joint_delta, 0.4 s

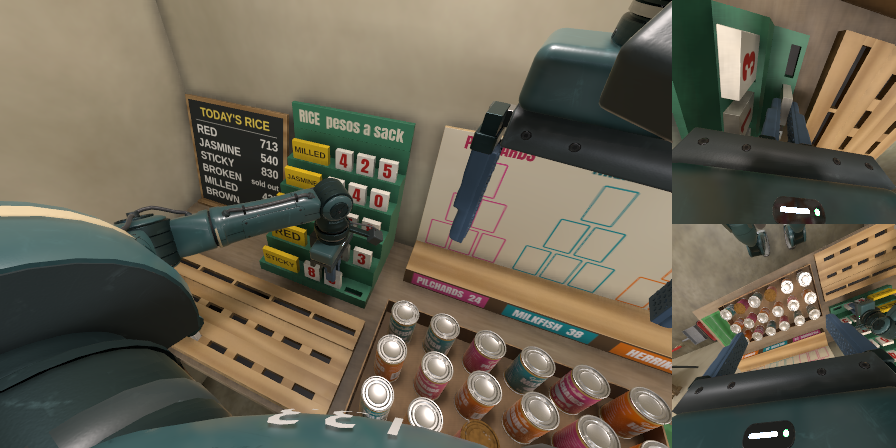R joints 123 16 -81 107 -54 97 -84, 288 3 471, 0 0 -100, 0 100 0, 110. L joints 36 47 -48 94 57 -89 133, 450 296 73, 0 0 -100, -99 -17 0, 11. Torso joints 491. Base. Head 34 43. Camera 98 47 624, 60 41 -68, 56 -83 0

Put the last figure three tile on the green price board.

L498499499498498503499511 B500500500 E500500
